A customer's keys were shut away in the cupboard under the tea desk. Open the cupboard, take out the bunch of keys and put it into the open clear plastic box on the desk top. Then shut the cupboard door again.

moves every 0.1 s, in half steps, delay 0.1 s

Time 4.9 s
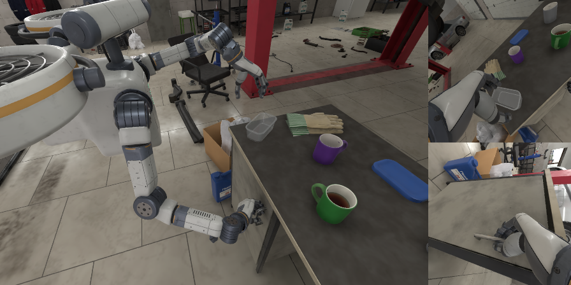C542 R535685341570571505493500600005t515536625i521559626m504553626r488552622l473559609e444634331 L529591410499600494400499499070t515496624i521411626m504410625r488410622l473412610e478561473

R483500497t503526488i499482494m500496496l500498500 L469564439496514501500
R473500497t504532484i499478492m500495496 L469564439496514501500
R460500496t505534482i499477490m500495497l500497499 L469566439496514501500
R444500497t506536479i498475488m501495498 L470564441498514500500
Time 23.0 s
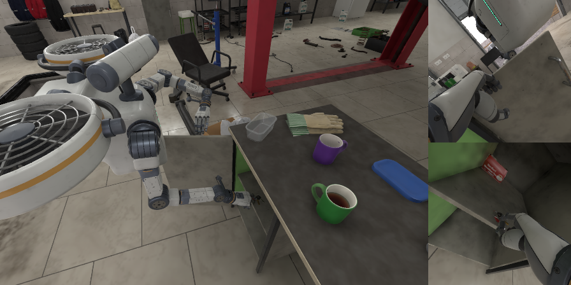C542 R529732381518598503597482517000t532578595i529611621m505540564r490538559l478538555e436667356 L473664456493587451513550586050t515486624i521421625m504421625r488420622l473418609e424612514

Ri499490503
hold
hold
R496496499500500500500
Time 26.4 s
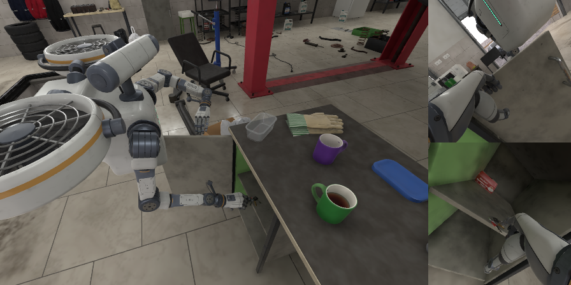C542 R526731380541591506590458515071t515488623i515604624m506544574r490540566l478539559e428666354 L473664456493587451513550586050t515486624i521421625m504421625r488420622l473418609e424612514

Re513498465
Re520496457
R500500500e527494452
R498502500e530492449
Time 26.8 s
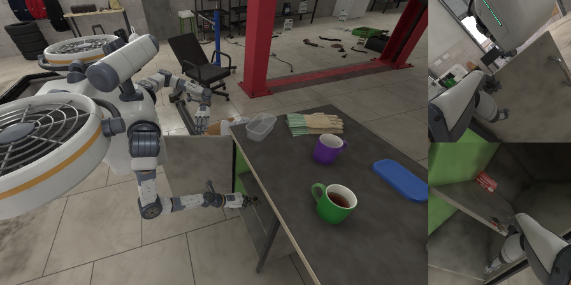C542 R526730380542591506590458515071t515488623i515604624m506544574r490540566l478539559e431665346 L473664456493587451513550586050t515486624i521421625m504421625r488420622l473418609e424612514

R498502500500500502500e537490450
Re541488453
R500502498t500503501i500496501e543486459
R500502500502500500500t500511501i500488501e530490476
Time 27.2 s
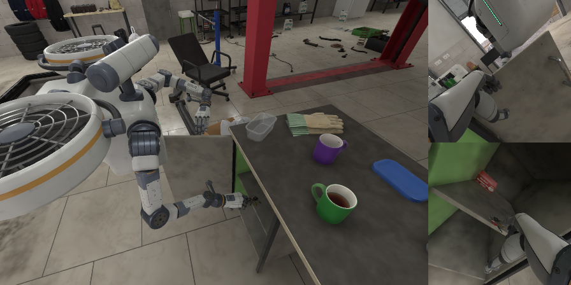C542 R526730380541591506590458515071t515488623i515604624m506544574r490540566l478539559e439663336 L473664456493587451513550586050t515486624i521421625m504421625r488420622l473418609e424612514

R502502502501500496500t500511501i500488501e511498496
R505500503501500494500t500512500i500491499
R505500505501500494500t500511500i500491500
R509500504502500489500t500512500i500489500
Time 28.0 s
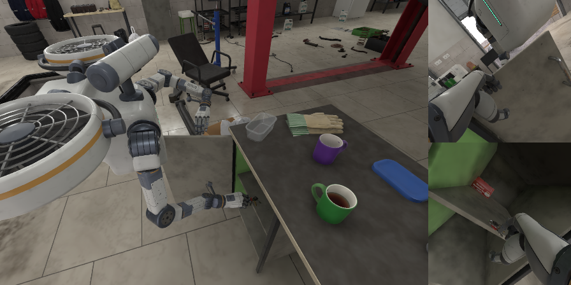C542 R529731382553584508583446512033t516514625i515580626m506544574r490540566l478539559e444663336 L473664456493587451513550586050t515486624i521421625m504421625r488420622l473418609e424612514

R512500510503500483500t500503500m500500501
R514502509503500483500t500502500i500497500
R516502509502502481500t501510499i501489499m500500498r500501499l501501499
R514502509503502483500t500501500i499500500m500500499r500500501l501500500
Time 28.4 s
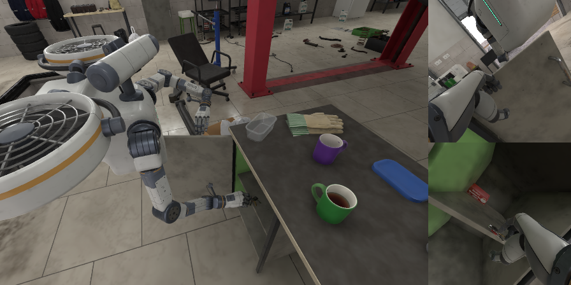C542 R533730384564576509575435511030t515515625i515576626m506544575r490540566l478539559e448664340 L473664456493587451513550586050t515486624i521421625m504421625r488420622l473418609e424612514

R512500510503500485500r500500501
R514502507502500487500i499506500m500500501
R516504507500500490500
R515504505501500494500
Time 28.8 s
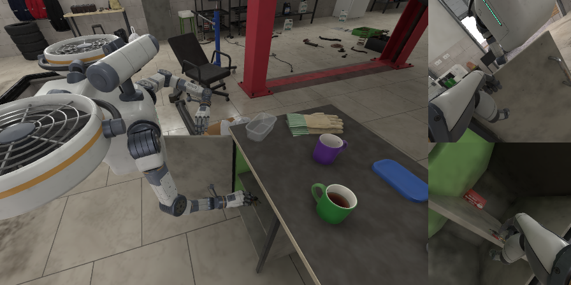C542 R536730386572568510568427509029t515517625i515577625m506543574r490540566l479539559e453665347 L473664456493587451513550586050t515486624i521421625m504421625r488420622l473418609e424612514

R513504504
R511504502
R508504500
hold
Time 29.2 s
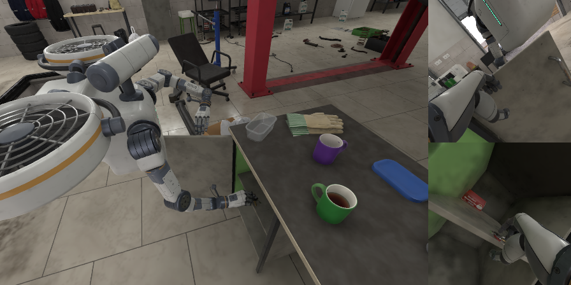C542 R539731387574567511566426509029t515516625i515577625m506543574r490540566l479539559e457665351 L473664456493587451513550586050t515486624i521421625m504421625r488420622l473418609e424612514

hold
hold
R499504496
R501506494
R501508496
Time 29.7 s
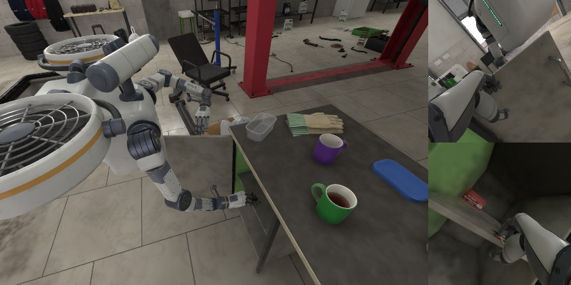C542 R539732386574567511566426509029t515516625i515577625m506543574r490540566l479539559e458665352 L473664456493587451513550586050t515486624i521421625m504421625r488420622l473418609e424612514

R502510498
R500510500
R500510500
R500498500i501498500
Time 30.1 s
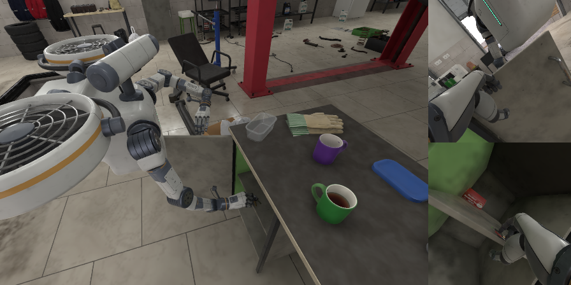C542 R539733386574566511566425509030t515516625i515580625m506543574r490540566l479539559e459665354 L473664456493587451513550586050t515486624i521421625m504421625r488420622l473418609e424612514

Ri501496500
Ri501496500
hold
Ri500497500
Ri500496500
R498504500
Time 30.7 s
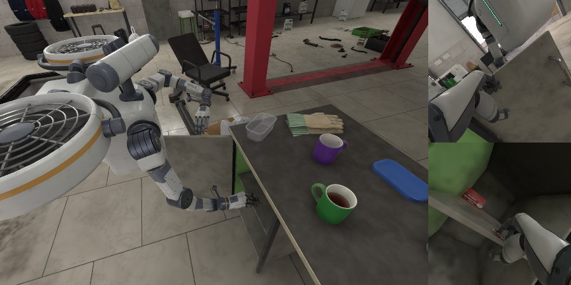C542 R539733386574567511566426509030t515516625i515578625m506543574r490540566l479539559e459665353 L473664456493587451513550586050t515486624i521421625m504421625r488420622l473418609e424612514

R498506500
R500508500
R500506500
hold
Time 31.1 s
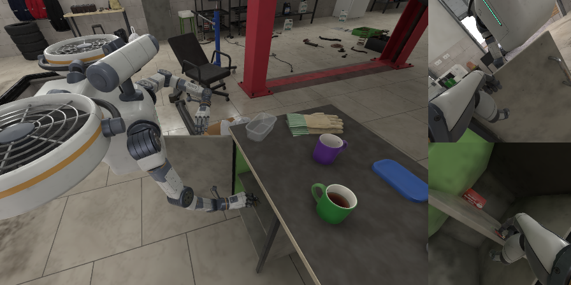C542 R539733386574566511566425509030t515516625i515579626m506543574r490540566l479539559e460665355 L473664456493587451513550586050t515486624i521421625m504421625r488420622l473418609e424612514

Ri501494500
R498504498
R496504499
R491504498i501493499
R489504496
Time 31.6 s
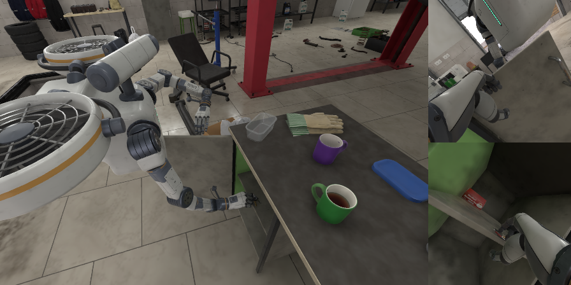C542 R539733386574566511566425509030t515516625i515579626m506543574r490540566l479539559e459665354 L473664456493587451513550586050t515486624i521421625m504421625r488420622l473418609e424612514

R487506496
R485506497i500493499
R483504495
R485504495i500492500
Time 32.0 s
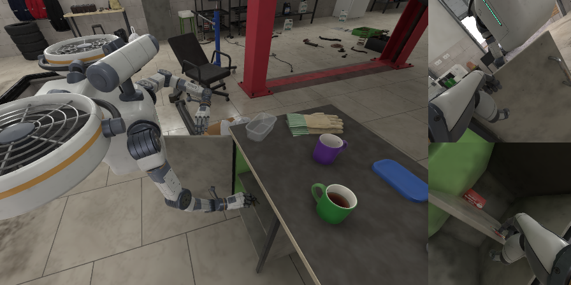C542 R537733385574566511566425509030t515516625i515579625m506543574r490540566l479539559e458665353 L473664456493587451513550586050t515486624i521421625m504421625r488420622l473418609e424612514

R487506496
R489506496i501491500
R491506496i501491499
Ri501490499
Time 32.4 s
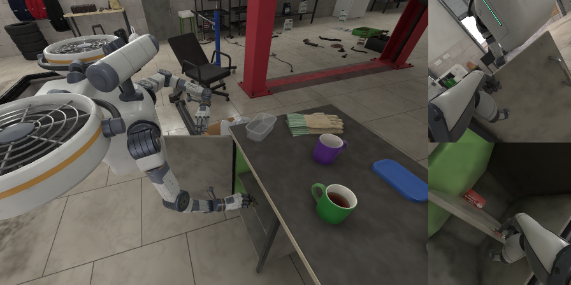C542 R535733385574566511566425509030t515516625i515579626m506543574r490540566l479539559e456665351 L473664456493587451513550586050t515486624i521421625m504421625r488420622l473418609e424612514

hold
hold
Ri501490499
hold
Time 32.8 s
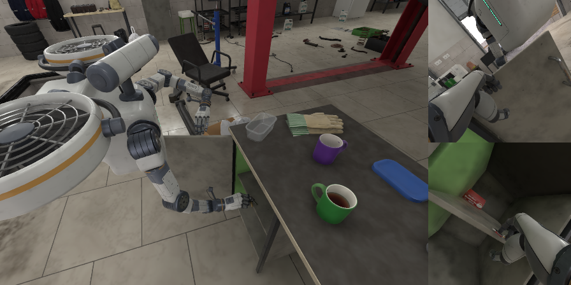C542 R534733385574566511565425509030t515516625i515578626m506543574r490540566l479539559e455665351 L473664456493587451513550586050t515486624i521421625m504421625r488420622l473418609e424612514

hold
hold
hold
hold
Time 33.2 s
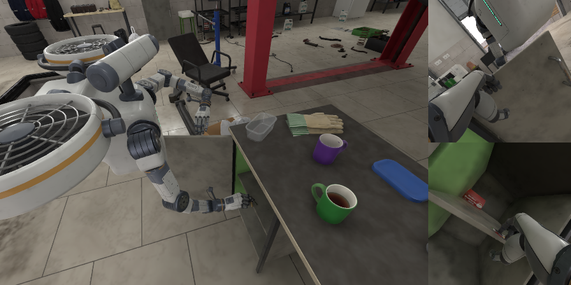C542 R534733385574566511565425509030t515516625i515578626m506543574r490540566l479539559e455665351 L473664456493587451513550586050t515486624i521421625m504421625r488420622l473418609e424612514

hold
Ri501490499
Rt500505500i501494499
Ri500498500
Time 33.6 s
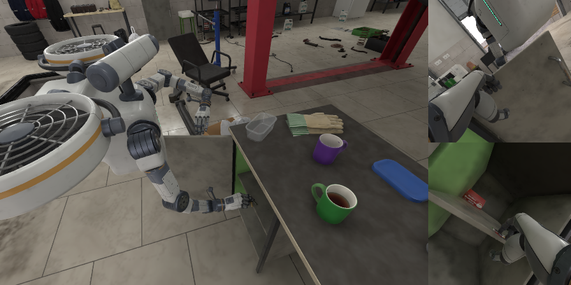C542 R534733385574566511565425509029t515516625i515578625m506543574r490540566l479539559e455665351 L473664456493587451513550586050t515486624i521421625m504421625r488420622l473418609e424612514

Rt500505500i500499500
Rt500504500i500499500
Rt500504500i501499500
Rt500504500i501499500
Rt499504500i500499500
Rt500504500i500499500
R500502500t500504500i500499500
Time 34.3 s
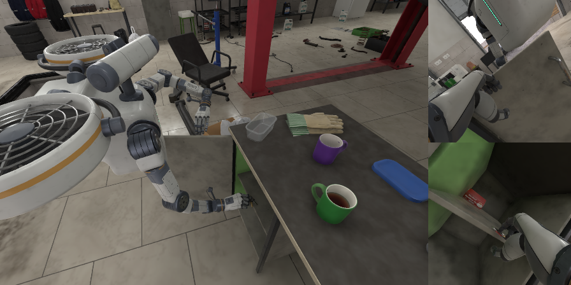C542 R534734385574567511566425509020t515528625i515582625m506544574r490540566l479539559e455665351 L473664456493587451513550586050t515486624i521421625m504421625r488420622l473418609e424612514

Rt500504500i500499500
Rt500504500i500499500
Rt500503500i500499500
Rt500503500
Rt500504500i500499500
hold
Rt499504500
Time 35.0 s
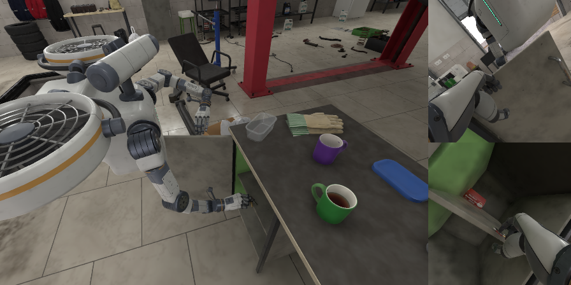C542 R534734385574567511566426509014t515534625i515582625m506543574r490540566l479539559e455665351 L473664456493587451513550586050t515486624i521421625m504421625r488420622l473418609e424612514

Rt499504500i500499500
Rt500504500
Rt500504500
Rt500504500i500499500
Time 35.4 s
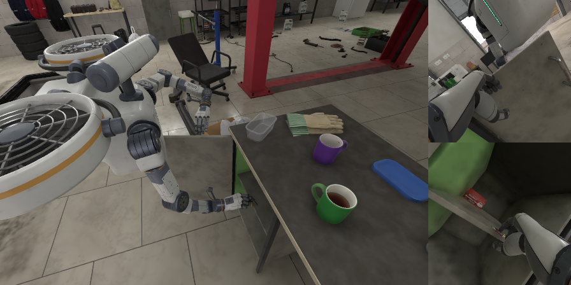C542 R534734385574567511566426509010t515538625i515583625m506543574r490540566l479539559e455665351 L473664456493587451513550586050t515486624i521421625m504421625r488420622l473418609e424612514

Rt500504500
Rt501502499i501496500
Rt501505497i501492500m500500498r500500498l500500499
Rm500500497r500500497l500500498
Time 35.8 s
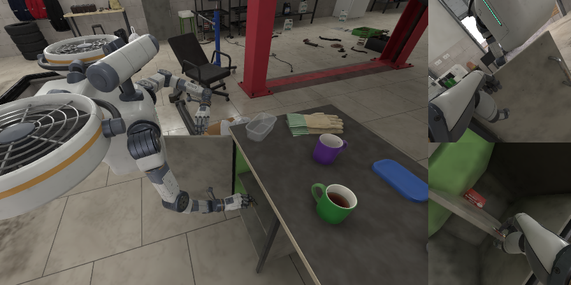C542 R534734385574567511566426509006t515542625i515583625m506543574r490540566l479539559e455665351 L473664456493587451513550586050t515486624i521421625m504421625r488420622l473418609e424612514

Rt500504499i500491500m500500497
Rt500502500m500500497r500501498l500501498
Rr500501498
Ri501493499l500501499
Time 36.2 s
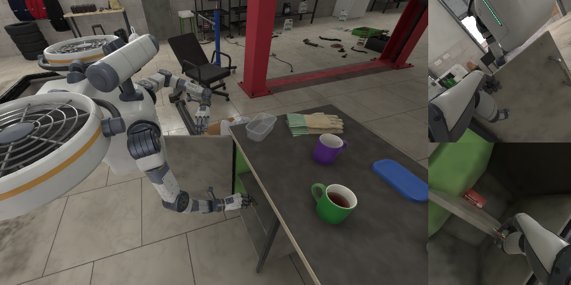C542 R534733385574566511566425509000t516547622i515580626m506544571r490540563l479539557e455665351 L473664456493587451513550586050t515486624i521421625m504421625r488420622l473418609e424612514

hold
hold
hold
hold
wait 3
